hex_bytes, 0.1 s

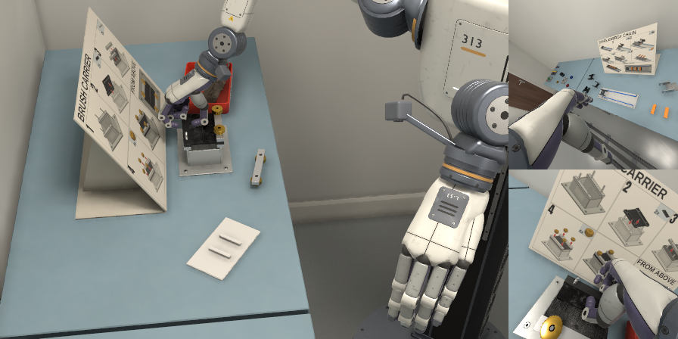R -166 1071 1345, 1 98 -17, -99 -1 -12, 16, tips 18 25 106, 17 68 108, 6 43 73, -10 40 63, -22 40 56. L 192 713 596, 0 100 0, 52 0 85, 96, tips 15 12 123, 21 -106 124, 4 -106 125, -13 -107 122, -28 -104 102. Camera 1998, -1 66 75, 100 1 0

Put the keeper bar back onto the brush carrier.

80E8017A78038007F3D6D800800800800800800800800800800800800800800800800800800800800800000800800800800800800800800800800800800800800800
